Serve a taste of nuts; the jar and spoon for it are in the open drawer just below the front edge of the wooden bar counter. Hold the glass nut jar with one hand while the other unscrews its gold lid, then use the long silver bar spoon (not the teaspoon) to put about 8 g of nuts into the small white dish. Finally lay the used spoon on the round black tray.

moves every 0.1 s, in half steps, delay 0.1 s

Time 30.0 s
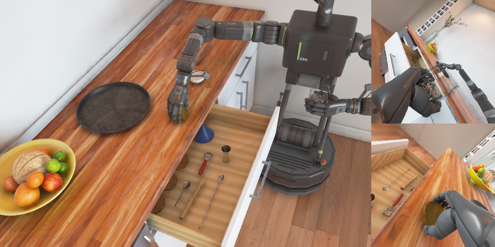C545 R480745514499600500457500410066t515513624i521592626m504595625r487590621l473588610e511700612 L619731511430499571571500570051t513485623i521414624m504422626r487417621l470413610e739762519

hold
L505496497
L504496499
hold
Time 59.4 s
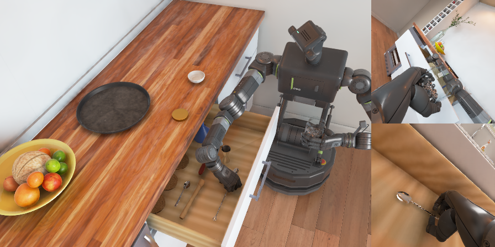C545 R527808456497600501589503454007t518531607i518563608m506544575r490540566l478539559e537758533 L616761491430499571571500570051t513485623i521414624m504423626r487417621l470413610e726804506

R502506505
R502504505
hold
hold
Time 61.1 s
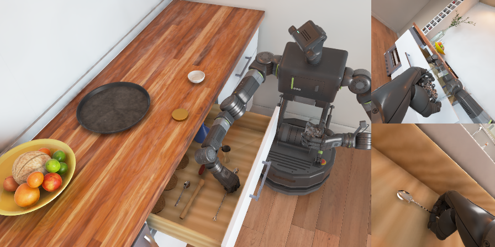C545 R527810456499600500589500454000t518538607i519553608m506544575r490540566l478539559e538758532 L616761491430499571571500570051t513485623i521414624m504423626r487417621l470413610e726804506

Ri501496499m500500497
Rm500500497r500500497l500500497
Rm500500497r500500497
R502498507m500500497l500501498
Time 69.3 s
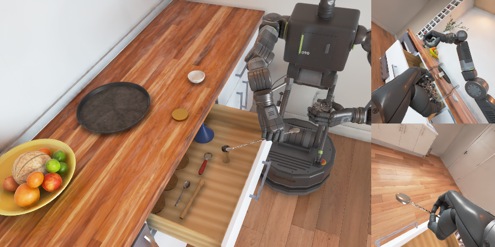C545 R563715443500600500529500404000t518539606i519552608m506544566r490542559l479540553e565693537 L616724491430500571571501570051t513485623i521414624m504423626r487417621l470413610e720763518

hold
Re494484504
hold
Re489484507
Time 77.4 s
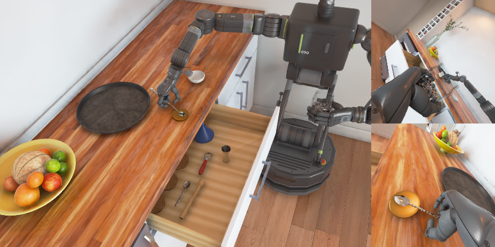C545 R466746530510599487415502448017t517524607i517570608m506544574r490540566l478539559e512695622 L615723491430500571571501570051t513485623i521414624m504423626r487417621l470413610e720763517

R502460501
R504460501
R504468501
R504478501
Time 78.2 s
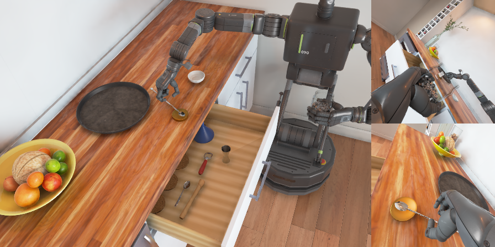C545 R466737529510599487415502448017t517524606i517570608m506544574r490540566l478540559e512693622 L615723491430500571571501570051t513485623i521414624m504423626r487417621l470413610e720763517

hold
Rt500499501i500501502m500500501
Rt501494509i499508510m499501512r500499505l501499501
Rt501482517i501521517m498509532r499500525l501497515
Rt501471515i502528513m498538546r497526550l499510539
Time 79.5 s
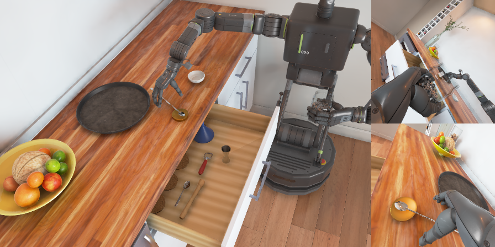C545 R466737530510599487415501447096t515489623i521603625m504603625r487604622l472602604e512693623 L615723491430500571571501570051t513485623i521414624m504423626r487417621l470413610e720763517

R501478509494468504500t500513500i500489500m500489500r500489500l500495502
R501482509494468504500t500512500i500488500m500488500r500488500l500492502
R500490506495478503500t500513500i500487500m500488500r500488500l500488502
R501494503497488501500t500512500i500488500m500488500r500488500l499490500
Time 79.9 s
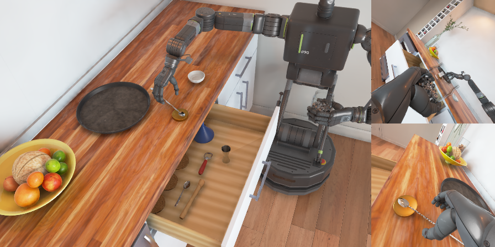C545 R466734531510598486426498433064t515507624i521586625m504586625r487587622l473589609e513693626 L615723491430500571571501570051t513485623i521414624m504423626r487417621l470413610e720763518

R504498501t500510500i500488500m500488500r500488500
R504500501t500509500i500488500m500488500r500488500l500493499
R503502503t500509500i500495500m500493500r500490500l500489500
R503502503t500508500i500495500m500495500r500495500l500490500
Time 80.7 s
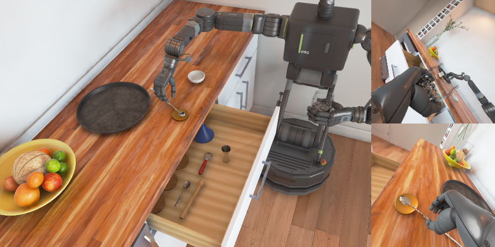C545 R466735531510598485430497429024t515527625i521566625m504565625r487566622l472568609e513694626 L615723491430500571571501570051t513485623i521414624m504423626r487417621l470413610e720763518

R502500501t500503500i500498500m500499500
R504502501t500506498i500496499m500498499
Rt500499500i500501500m500501500
R503502503i500502500m500501500
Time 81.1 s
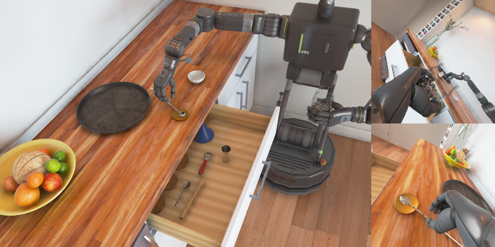C545 R466736531510598485430497429017t515531624i521563625m504564625r487565622l472567609e513694626 L615723491430500571571501570051t513485623i521414624m504423626r487417621l470413610e720763518

hold
R501502503
R502500501
R502500501
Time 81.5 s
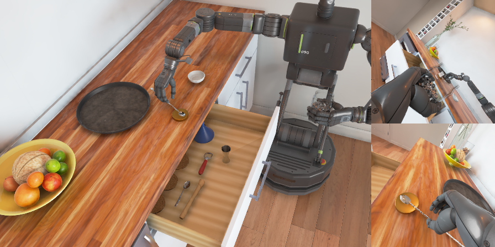C545 R466737531510598485430496429021t515529624i521565625m504565625r487565622l472567609e513695627 L615723491430500571571501570051t513485623i521414624m504423626r487417621l470413610e720763518

R504498501
hold
hold
hold
R502502501
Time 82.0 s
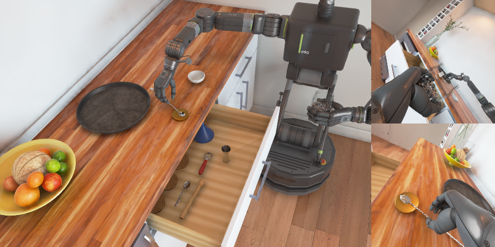C545 R466737531510598485430497429021t515529624i521565625m504565625r487565622l472567609e513695627 L615723491430500571571501570051t513485623i521414624m504423626r487417621l470413610e720763518

R502508501500498500500
R502516501500496500500
R502520501500496500500
R502522501
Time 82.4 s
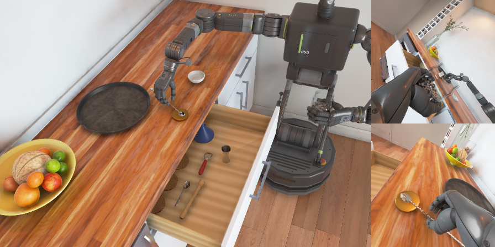C545 R466740531511598485431497428021t515529624i521565625m504565625r487565622l472567609e513695626 L615723491430500571571501570051t513485623i521414624m504423626r487417621l470413610e720763518

R502520501
R502512501
hold
R502500501
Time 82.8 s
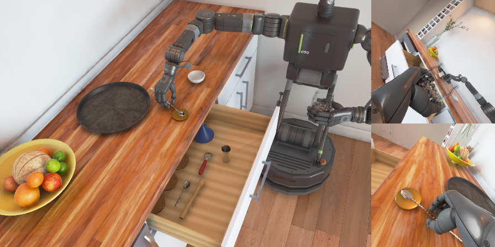C545 R465744531511598486431497428021t515529624i521565625m504565625r487565622l472567609e512696626 L615723491430500571571501570051t513485623i521414624m504423626r487417621l470413610e720763518

hold
hold
hold
Rt500503500i500499500m500498500r500497500l500496500
Rt500505500i500496500m500496500r500495500l500494500
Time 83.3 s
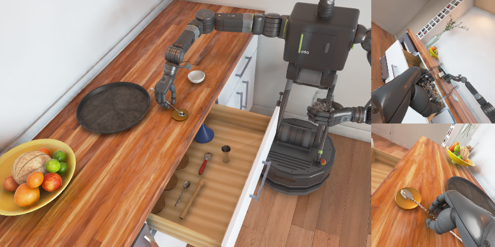C545 R465745531511598486431497428021t515529624i521565625m504565625r487565622l472567609e512696626 L615723491430500571571501570051t513485623i521414624m504423626r487417621l470413610e720763518

Rm500496500r500495500l501494500
Rt500504500i500496500m500496500r500495500l501494500
Rt500504500i500496500m500496500r500495500l500494500
Rt500504500i500496500m500496500r500495500l500494500
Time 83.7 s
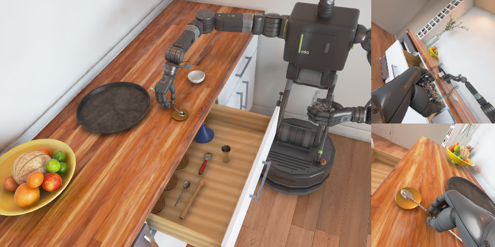C545 R465744531511598486431497428011t515534624i521560625m504560625r487559622l473559610e512696626 L615723491430500571571501570051t513485623i521414624m504423626r487417621l470413610e720763518

Rt500504500i500496500m500495500r500495500l500495500
R503496503t500504500i500496500m500495500r500495500
Rt500504500i500496500m500495500
Rt500501500i500499500m500501500r500497500
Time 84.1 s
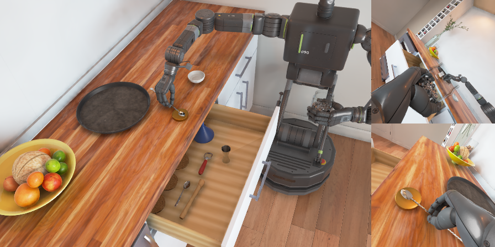C545 R465744531511598486431497428002t515538625i521556626m504554625r487552622l472553610e512696626 L615723491430500571571501570051t513485623i521414624m504423626r487417621l470413610e720763518

Rt500505498i500498499m500500499l500499500
Rt501510496i500496498m500499499
Rt501511496i499494498m500498499
Rm500498499r500498499
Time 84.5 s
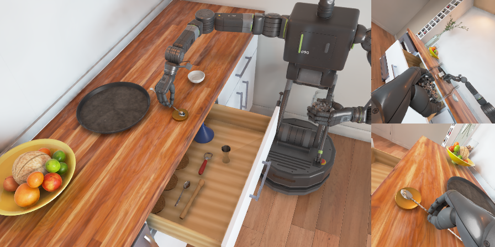C545 R465744531511598486431497428000t516540624i521556625m504554625r487551622l472552610e512696626 L615723491430500571571501570051t513485623i521414624m504423626r487417621l470413610e720763518

Ri499493498m500497499
Rr501497499
hold
Rt500510497
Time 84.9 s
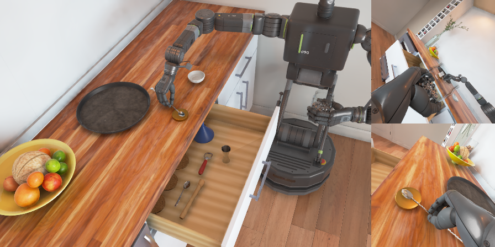C545 R465744531511598486431497428000t516540624i520556626m504553625r488550622l472552610e512696626 L615723491430500571571501570051t513485623i521414624m504423626r487417621l470413610e720763518

hold
hold
R502494501t501515494i500491496m501497498r500499499
R502490501t501518492i500489495m501496498
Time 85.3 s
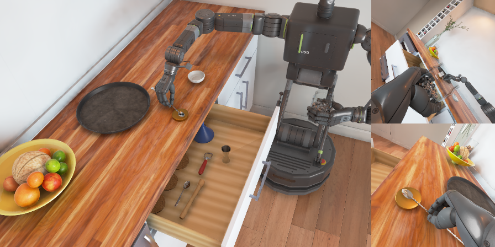C545 R465744531511598486431497428000t516540624i520556626m504553625r488550622l472552610e512696626 L615723491430500571571501570051t513485623i521414624m504423626r487417621l470413610e720763518

R504484501t501519492i500488495r500497499l500499500
R504480501m500495498r500497499
R504478501t500518493
R502478501
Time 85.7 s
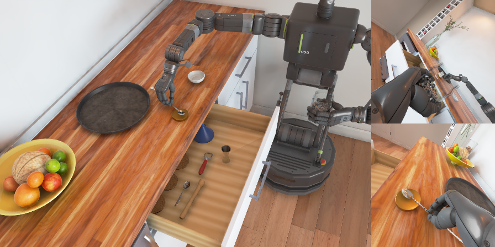C545 R465742531511598486431497428000t516541624i522556625m504553625r487550622l472551610e512696626 L615723491430500571571501570051t513485623i521414624m504423626r487417621l470413610e720763518

R502482501
R502486501
hold
hold
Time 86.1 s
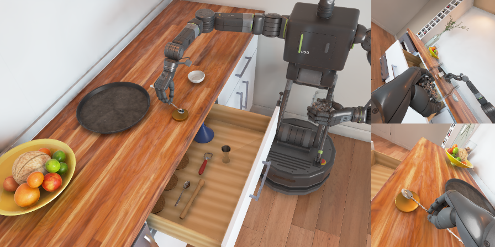C545 R465740531511598486431497428000t516541624i522556625m504553625r487550622l472551610e512696626 L615723491430500571571501570051t513485623i521414624m504423626r487417621l470413610e720763518

hold
R504488501 L494496506499500496500
R506478502500498500500 L479500512497502491500
R510460501501496503500 L457502524495504482500
R519450500502494507500 L440506531493506475500
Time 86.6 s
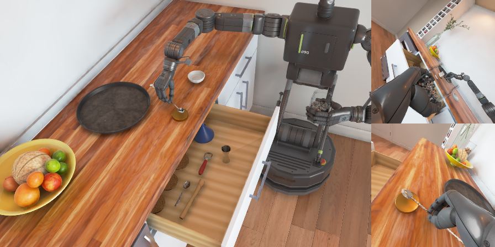C545 R466738531511598486431497427000t516541624i522556625m504553625r487550622l472551610e512695626 L613724492430502572572499570051t513485623i521414624m504423626r487417621l470413610e719762516

R537444495505488512500 L426506539493508470500
R554442495509480518500 L417508541492508468500
R570444493512474523500e504482506 L414510544492508466500
R576446493511472525500e504480506 L413510541492508466500
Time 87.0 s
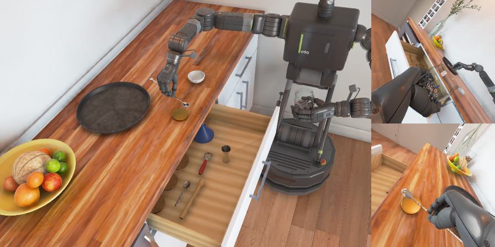C545 R471728530505599489438495422000t516541624i522556625m504553625r487550622l472551610e513693627 L599727499436517575574488566051t513485623i521414624m504422626r487417621l470413610e711757507

R578448492510472526500 L414510544492508466500
R578448492512472527500 L415508542492508466500
R578446492513472525500 L414506544492508468500
R580446492513472525500 L417506540490506467500
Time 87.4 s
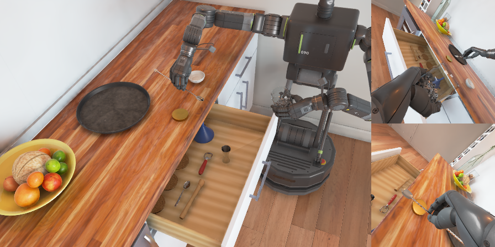C545 R485719529488599496455491411000t516541624i522556625m504553625r487550622l472551610e513690628 L582731507446533578574473562051t513485623i521414624m504422627r487417621l470413610e693750499

R580448492511472525500 L432506535490506467500
R578448492511472525500 L452502524491504470500
R580448492513472525500 L477498513491502470500
R580450492513472525500e506464477 L494494504490500472500
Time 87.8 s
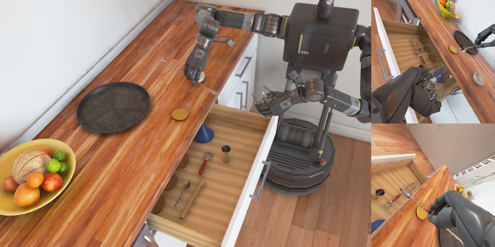C545 R499709527471596500474493404000t516541624i522556625m504553625r487550622l472551610e514686625 L568734514459547578569461560051t513485623i521414624m504422627r487417621l470413610e675740495

R578456492511474525500e507462479 L504490499490500474500
R575464491510478522500 L507492498490500474500
R568480491508486515500 L504492499492500472500
R563494489505492510500 L504494499492500472500
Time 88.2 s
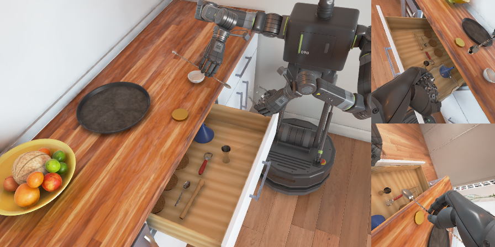C545 R513700525455589501492497400000t516541624i522556625m504553625r487550622l472551610e515679620 L567734514469558575561452563051t514485623i521414624m504422627r487417621l470413610e669731493

R559506488502496507500 L504492499492500474500
R557510487502498507500 L504492499490500478500
R554512488t499518493r501497498 L504492499493500483500
R550512489501500504500 L504492499495500490500
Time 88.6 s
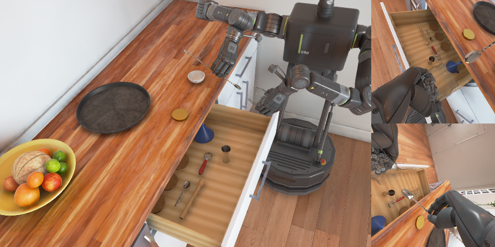C545 R524701523450586502496500400000t516541624i522556625m504553625r487550622l472551610e516675615 L568734514479566572552445565051t514484623i521414624m504422627r487417621l470413610e663723493

R539508491501500504500
R525504495
R513500498 L504492501498500499500
hold
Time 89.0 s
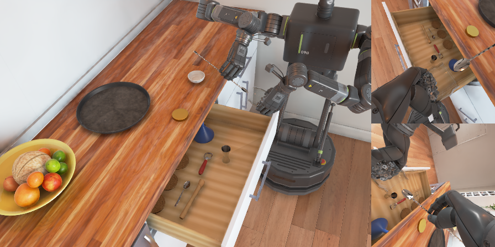C545 R532703520447585502496500400000t516540624i522556625m504553625r488549621l472551610e517673610 L568734514482568571550443566051t514484623i521414624m504422627r487417621l470413610e661721493

hold
hold
R504496501
hold
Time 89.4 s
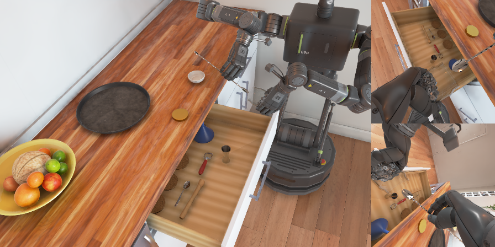C545 R532703520447585502496500400000t516540624i522556625m504553625r488549621l472551610e517673609 L568734514483568571549443566051t514484623i521414624m504422627r487417621l470413610e661721493

hold
L507494498
hold
hold
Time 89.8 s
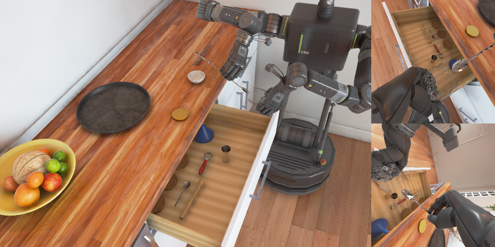C545 R532703520448585502496500400000t516540624i522556625m504553625r488549621l472551610e517673609 L569734514483568571549443566051t514484623i521414624m504422627r487417621l470413610e662721493

hold
hold
hold
hold
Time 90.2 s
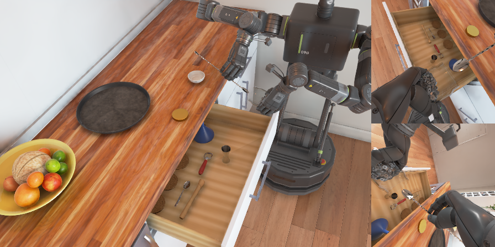C545 R532703520448585502496500400000t516540624i522556625m504553625r488549621l472551610e517673609 L569734514482568571549443566051t514484623i521414624m504422627r487417621l470413610e662722493

hold
hold
hold
hold
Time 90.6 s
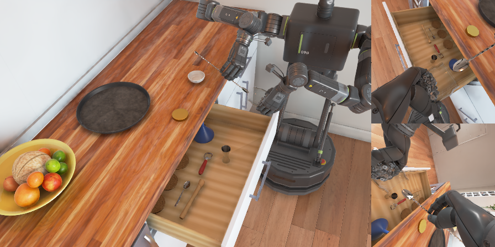C545 R532703520448585502496500400000t516540624i522556625m504553625r488549621l472551610e517673609 L569734514483568571549443566051t514484623i521414624m504422627r487417621l470413610e662721493

hold
Rr500498499
hold
hold
hold
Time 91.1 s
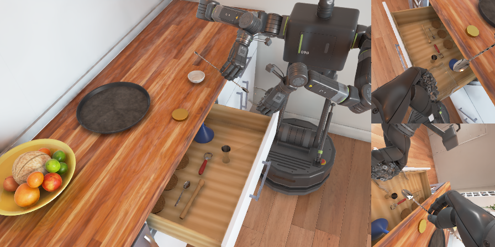C545 R532703520448585502496500400000t516540624i522556625m504553625r487549621l472551610e517673609 L569734514483568571549443566051t514484623i521414624m504422627r487417621l470413610e662721493

hold
hold
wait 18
Ri498487495
hold
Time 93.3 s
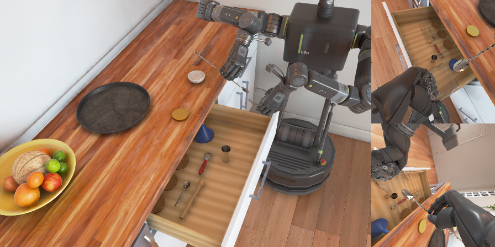C545 R532703520448585502496500400000t516540624i521556625m504553625r487549621l472551610e517673609 L569734514483568571549443566051t514484623i521414624m504422627r487417621l470413610e662721493

hold
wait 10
Rt499518493r501499500
hold
hold
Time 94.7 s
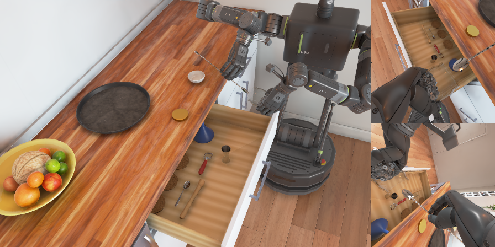C545 R532703520448585502496500400000t515541624i520555625m504553625r487550621l472551610e517673609 L569734514483568571549443566051t514484623i521414624m504422627r487417621l470413610e662721493

hold
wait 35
R508500501501500503500
R513504498e504490493
R523510495503498505500
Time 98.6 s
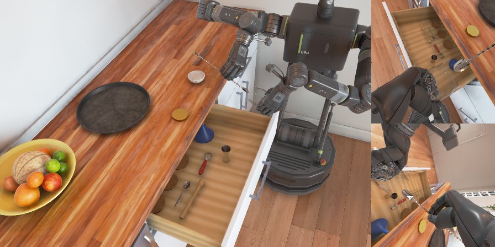C545 R532703520447585502496500400000t515540624i520555625m504553625r488550622l472551610e517673609 L569734514482568571549443566051t514484623i521414624m504422627r487417621l470413610e662721493

R528514492504496506500
R530522491504496506500
R528524490503496505500
R525524493
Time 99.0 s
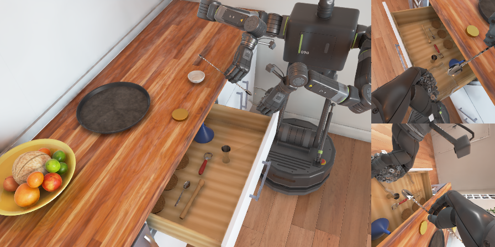C545 R536707519444583503498503400000t515540624i520555625m504553625r488550622l472551610e518671605 L569734514482568571549443566051t514484623i521414624m504422627r487417621l470413610e662721493

R520524498502498501500
R515522499501500498500
R513520500
R513516500
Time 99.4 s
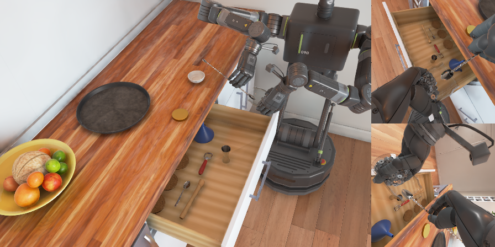C545 R540712518444583504499504400000t515540624i520555625m504553625r488550622l472551610e518671602 L569734514483568571549443566051t514484623i521414624m504422627r487417621l470413610e662721493

R513512500
R511508499
hold
R504502501499500497500 L504494501499500497500
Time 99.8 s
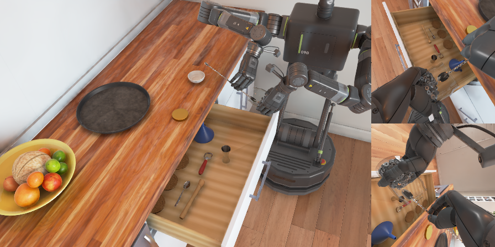C545 R541715517444583504499504400000t515540624i520555625m504553625r488550622l472551610e518672600 L569734514483568571549443566051t514484623i521414624m504422627r487417621l470413610e662721493

R501500503499500496500 L502492501497500497500
R499502504498500493500 L502492501496500492500
R497504503497500491500 L504492501495500490500
R497508503495500488500t500518493i501488495r500499500 L504492499495500488500
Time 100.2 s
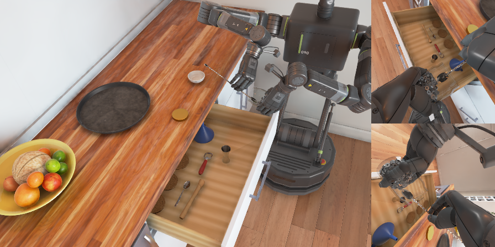C545 R541716517446584503499503400000t515540624i520555625m504553625r488550622l472551610e518673601 L569734514484569571548443566051t514484623i521414624m504422627r487417621l470413610e661720493

R497508503495500488500 L504492499495500488500
R497508503495500488500 L504492499496500486500e485470501
R497508503496500486500i499490496r500497499 L504492501494500485500e489466501
R497510503498500487500 L504492501494500485500e489462501
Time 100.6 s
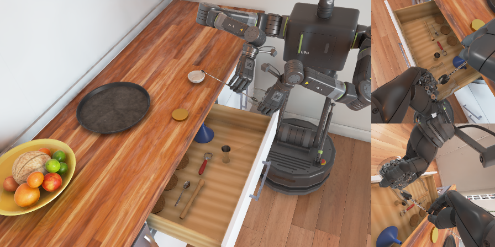C545 R540718517454589501500500400000t515540624i522555625m504553625r488551623l472551610e516676605 L569734514490571570543440567051t514484623i521414624m504422627r487417621l470413610e658717494

R497510503497500489500 L504490501494500487500e487464502
R499510504495500488500r500499499 L504492499494500485500e486464504
R499510504496500486500 L504492499494500485500e488462505
R499508502496500486500 L504492499495500488500e488466505
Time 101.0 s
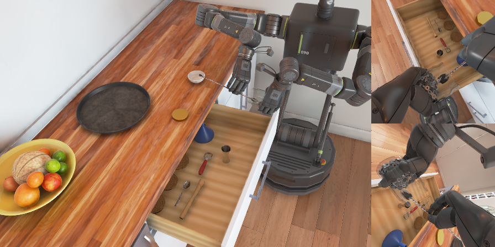C545 R540721518462592499499498400000t515540624i522555625m504553625r487551623l472551610e515680608 L570734514497574567537438569051t514484623i521414624m504422627r487417621l470413610e656710494

R497508501497500489500t501518493r501497499 L502492501495500490500e487470506
R499504502496500492500 L503492499496500492500e487478506
R501502503 L503492499497500495500e492486506
R504500501499500497500 Le495494503
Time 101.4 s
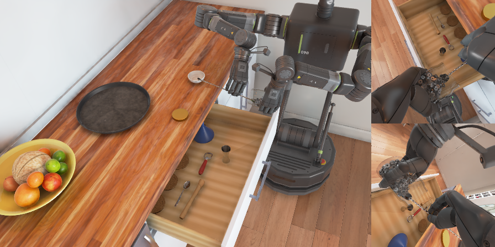C545 R539723518469595497499496400000t515540624i522555625m504553625r487551622l472551610e514682611 L570734514502575566533437571051t514484623i521414624m504422627r487417621l470413610e654705495

R504498501
hold
hold
hold
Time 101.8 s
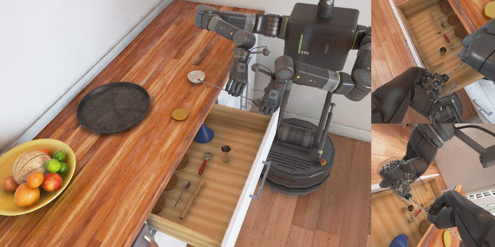C545 R539724518470595496499496400000t515540624i522555625m504553625r487550622l472551610e514683612 L570734513503575566532437571051t514484623i521414624m504422627r487417621l470413610e653704495

hold
hold
hold
hold
